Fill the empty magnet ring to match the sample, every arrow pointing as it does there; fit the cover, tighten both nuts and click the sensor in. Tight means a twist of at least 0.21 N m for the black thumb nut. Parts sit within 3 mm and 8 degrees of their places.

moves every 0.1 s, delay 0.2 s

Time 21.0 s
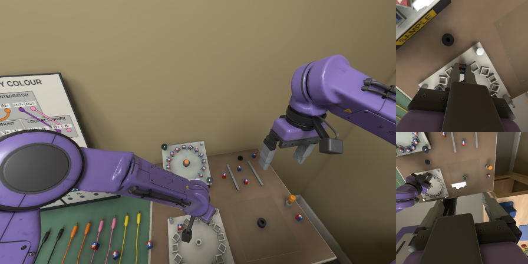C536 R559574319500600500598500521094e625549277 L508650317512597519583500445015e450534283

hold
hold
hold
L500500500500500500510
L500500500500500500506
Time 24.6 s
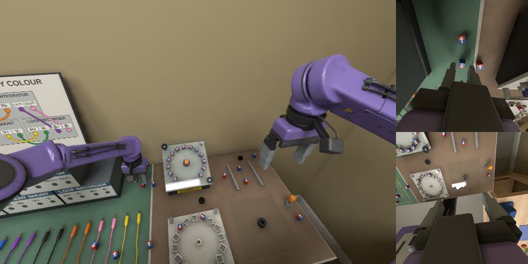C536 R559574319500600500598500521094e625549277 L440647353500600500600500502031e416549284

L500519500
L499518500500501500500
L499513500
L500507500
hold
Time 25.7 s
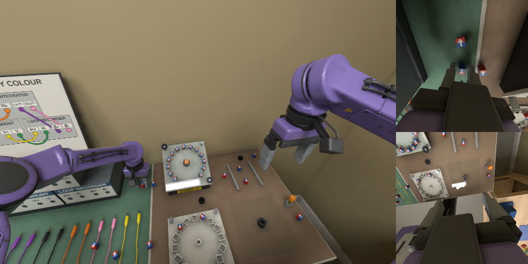C536 R559574319500600500598500521094e625549277 L440653353500600500600500501031e417553286

L500496499
L500489499
L503476497500502500500e495487494
L509463493500506500500e494478490
L520458485500510500500
L534463474500513500500
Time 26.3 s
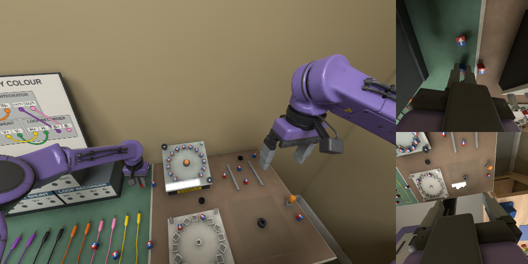C536 R559574319500600500598500521094e625549277 L440651353500600500600500501015e416551285

L546475465499515500500
L553486460499515500500
L556494458499516500500e514482496
L557498458499516500500
L556500457499517500500
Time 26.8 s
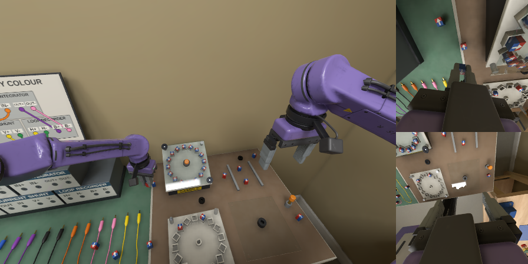C536 R559574319500600500598500521094e625549277 L453637343500600501599501484015e417539280

L556500457500517499500
L556502457500516499500
L556504458500515499500e527494503
L551511461499515500500
L543520468499514500500
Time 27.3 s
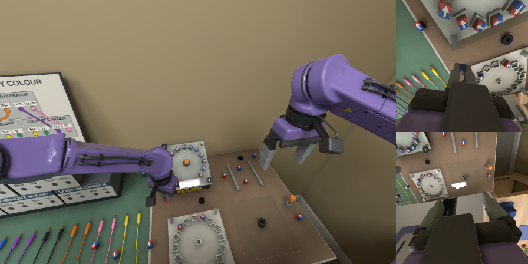C536 R559574319500600500598500521094e625549277 L476637326500600501592501461015e426533280

L530525478499511500500
L517525487
L506518495500503499500
hold
hold
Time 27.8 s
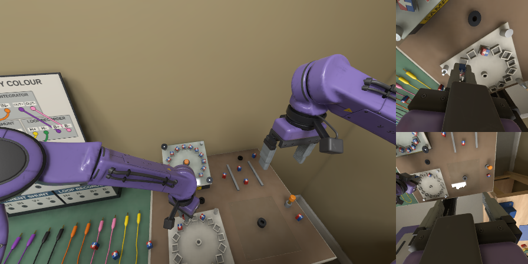C536 R559574319500600500598500521094e625549277 L493644314499600500584500446015e437535283

hold
hold
L500500500
hold
L500502500
L500504500
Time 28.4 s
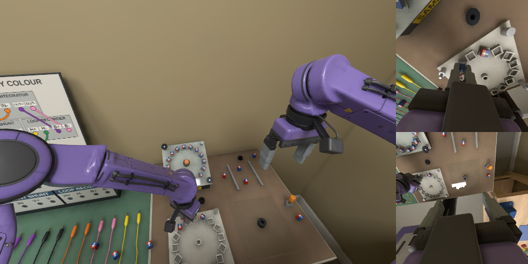C536 R559574319500600500598500521094e625549277 L493647313500600500583500445015e437536284

L500506500
L500506500
L500507500
L500507500
L500507500
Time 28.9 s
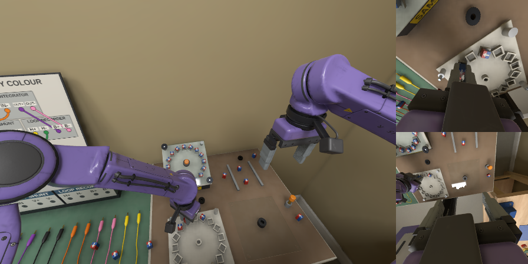C536 R559574319500600500598500521094e625549277 L493649313500600500583500445015e438537284

L500506500
L500504500
hold
hold
hold
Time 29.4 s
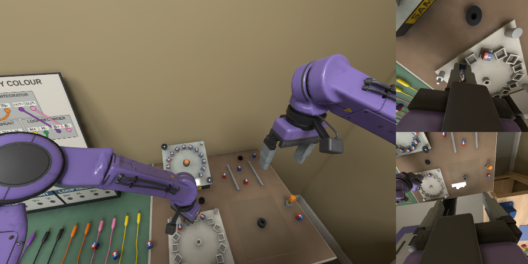C536 R559574319500600500598500521094e625549277 L493651313500600500583500445015e439538285

L500500500500500500510
L500500500500500500506
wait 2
L500498499
L500489499e495495497
L498480501500499500500e491490494
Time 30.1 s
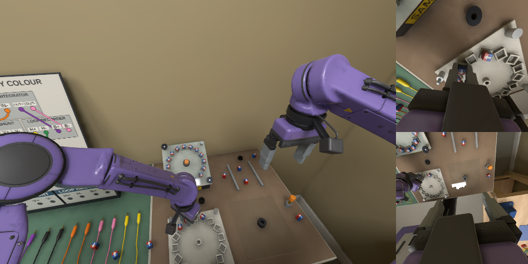C536 R559574319500600500598500521094e625549277 L493651314500600500583500445021e439539285

L486478508500494500500e484489493
L472483516500488500510e478491492
L456490524500483500500e472496493
L447496530500480500500e469500494
L443499534500479500500e469503495
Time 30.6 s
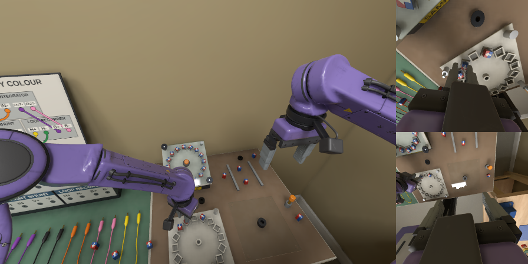C536 R559574319500600500598500521094e625549277 L490645315500600500586500449022e435535283

L442501536500478501500e472506497
L444501539500477501500
L446500542500476501500
L450500547500476500500
L453500550500476500500
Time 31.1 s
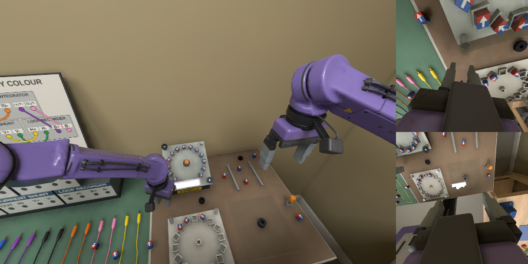C536 R559574319500600500598500521094e625549277 L468645329500600500597500477031e423537281

L456500553501476500500e495525510
L460500555501476501500
L462501556501477501500
L465502555501479501500
L470505549501480500500
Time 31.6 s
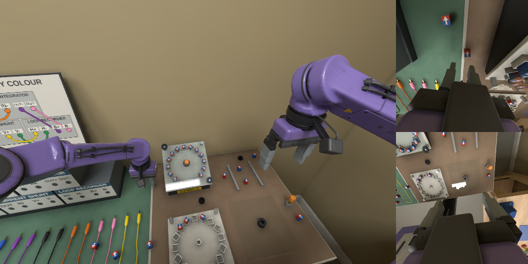C536 R559574319500600500598500521094e625549277 L448644349500600500599500511031e419545284

L477506539501482500500
L486505524501487500500
hold
L499501503
hold
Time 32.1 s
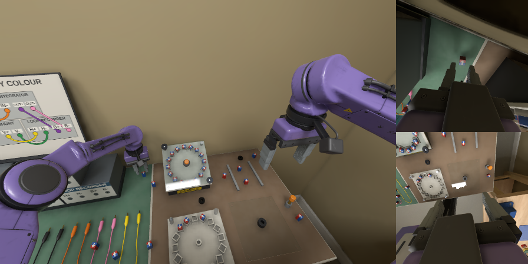C536 R559574319500600500598500521094e625549276 L436646367500600499593500538031e425560290

hold
hold
L501507500500501500500
L501514499
L501519499
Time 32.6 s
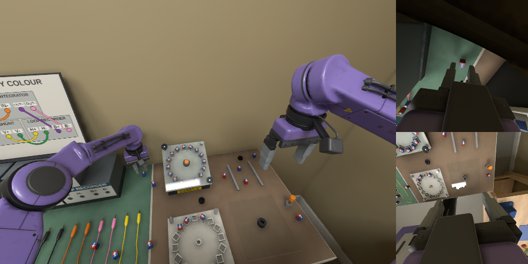C536 R559574319500600500598500521094e625549277 L436646368500600500592500540031e426561290

L500519499
L500513500
L500508500500501500469
L500502500
hold
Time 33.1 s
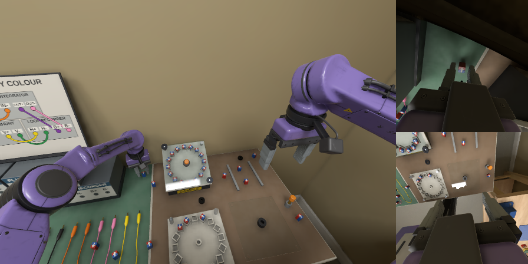C536 R559574319500600500598500521094e625549277 L436653368500600500592500539031e427565291

hold
L500499500
L500493500
L501485498500501500500
L508475487500510500500e487471492
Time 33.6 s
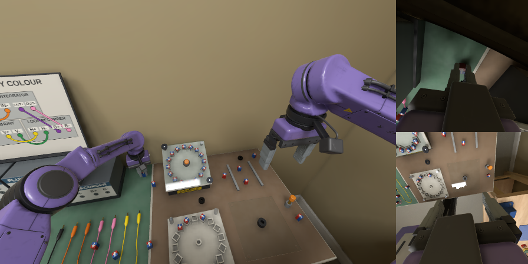C536 R559574319500600500598500521094e625549277 L436653368500600500593500538015e427565291

L517471472500520500500
L527475456500530500500
L534483444499535500500
L538492438499539500500e483461480
L540496436499540500500e485469481
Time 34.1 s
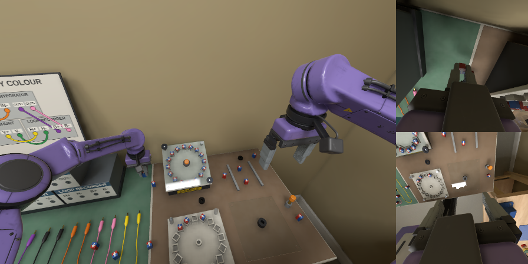C536 R559574319500600500598500521094e625549277 L442644359500600501599500517015e422553288

L541498435499542500500e488475483
L541499435499543500500e492479486
L540499435499544500500e495482488
L541499435499544500500e498486491
L541499435499543500500e501488493
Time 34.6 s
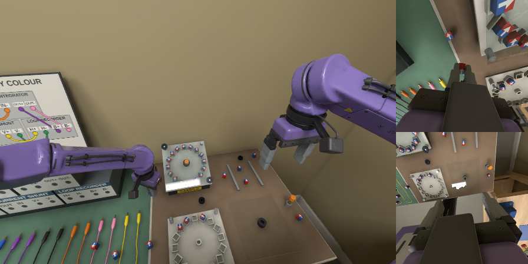C536 R559574319500600500598500521094e625549277 L458643334500600501592501461015e416539280

L540499436499542500500e505490496
L540500436499541500500e509491499
L539500437499539500500e513493501
L536504442499537500500
L530507451499533500500
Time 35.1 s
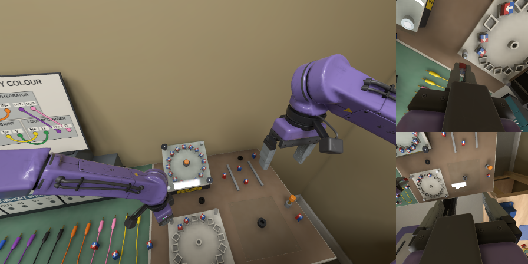C536 R559574319500600500598500521094e625549277 L475642308500600501554501416015e417534277

L520512468499523500500
L510514484
L503512495
hold
hold
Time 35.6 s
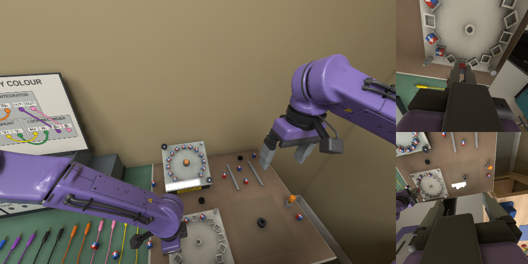C536 R559574319500600500598500521094e625549277 L484646292499600500520500402015e424534280

hold
hold
L500501500
L500503500
L500505500
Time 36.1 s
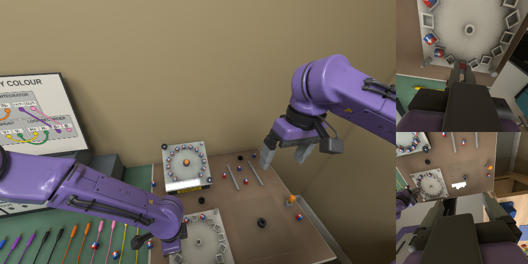C536 R559574319500600500598500521094e625549277 L484647292499600500520500402015e425535280

L500506500
L500507500
L500507500
L500507500e499507504
L500506500e499506503
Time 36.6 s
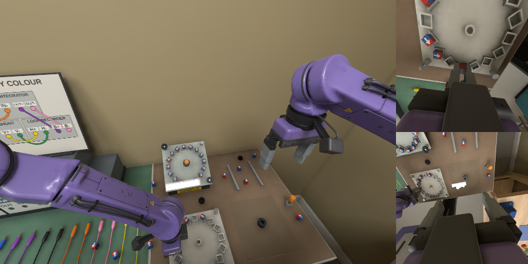C536 R559574319500600500598500521094e625549277 L484649292499600500520500402015e425536281

Le499504502
L500502500
hold
hold
L500501500500500499510
L500501500500500499506
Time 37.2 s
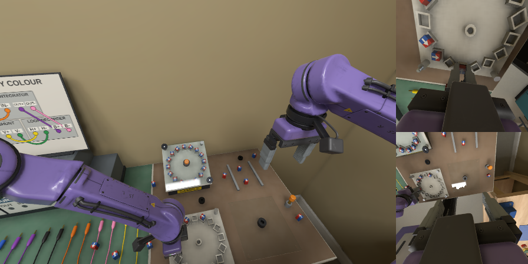C536 R559574319500600500598500521094e625549277 L484651292499600500520500402015e426537282

hold
hold
L500494500
L500484500
L492477504500498500500
L477477512500495500500
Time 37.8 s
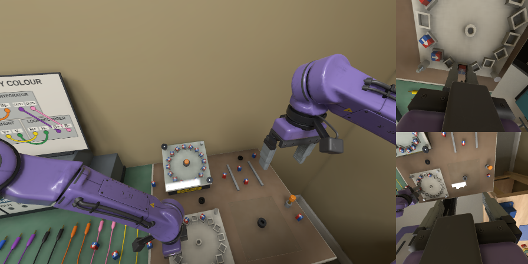C536 R559574319500600500598500521094e625549277 L484651292500600500520500402021e425537282

L460483521500491500510e462494481
L446490529500489500500e455500479
L438494533500487500500e454506478
L435496535500487501500e456507476
L435496535500486501500e460508476
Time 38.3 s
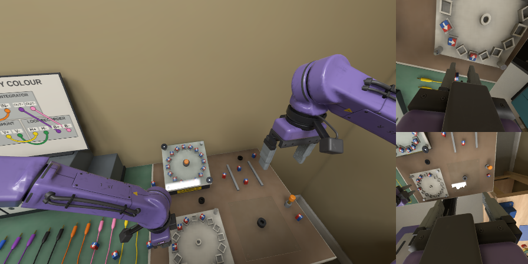C536 R559574319500600500598500521094e625549277 L474643298501600500528500404031e414534276

L435496535500486501500e465509478
L435497535500486501500e469510480
L435498536500487500500
L439501533500487500500
L448503528500488501500
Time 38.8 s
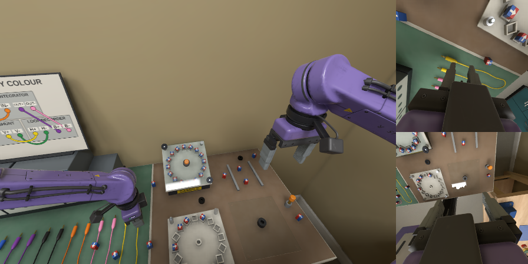C536 R559574319500600500598500521094e625549277 L448642312500600500546500411031e398537266

L464504519501490501500
L480503511
hold
hold
hold
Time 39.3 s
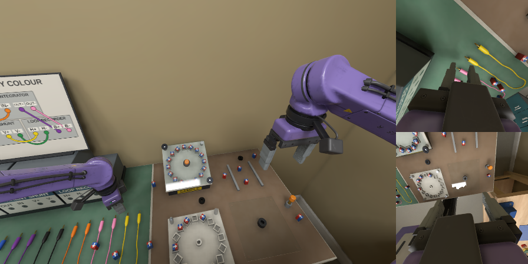C536 R559574319500600500598500521094e625549277 L429643322500600500559500419031e392541262

B499500500
B491500500
B477500500
L501499498500500500500 B460500500
B448500500
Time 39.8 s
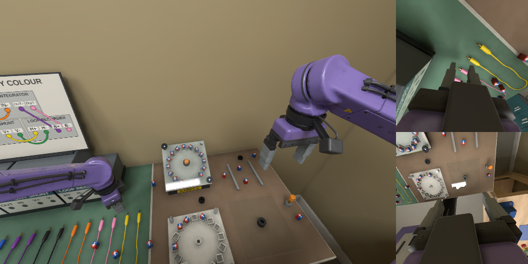C537 R559575319500600499598500521094e625549276 L428643322500600500559500420031e392541262

B441500500
B441500500
B448500500
B461500500
L499502503 B478500500
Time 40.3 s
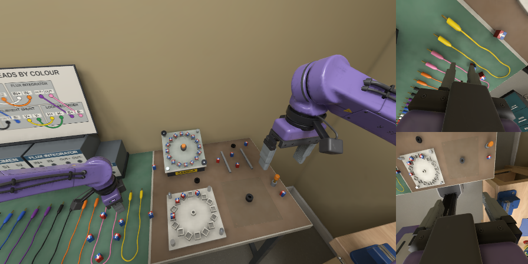C536 R559574319500600500598500521094e624549281 L428643323500600501559501420031e391542267

hold
hold
hold
hold
hold
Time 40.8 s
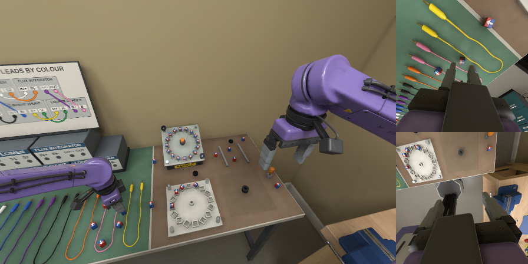C536 R559574319500600500598500521094e625549276 L428643322500600500559500420031e392541262

hold
hold
hold
L500508501
L500514500
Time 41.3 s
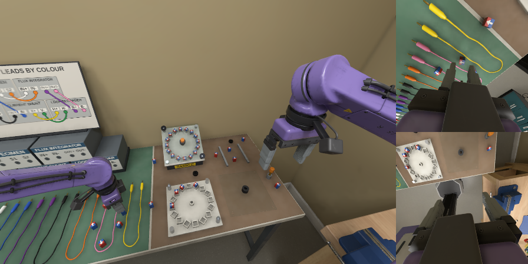C536 R559574319500600500598500521094e625549277 L428643323500600500559500420031e392541263

L500521500
L500522501
L500522501
L500519500
L500513499
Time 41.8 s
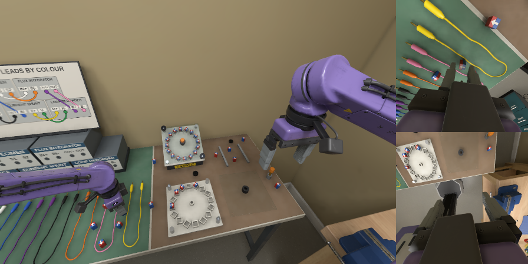C536 R559574319500600500598500521094e625549277 L428649323500600500559500420031e393544265

L500506500
hold
hold
hold
L500500500500500500469
hold
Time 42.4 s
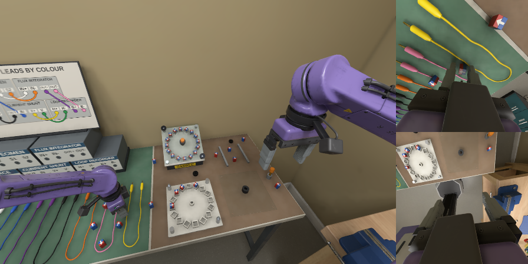C536 R559574319500600500598500521094e625549277 L428654323500600500559500420031e394546267

hold
hold
L500496500
L500489500
L509483498500499500500e500492495
L525481495500496500500
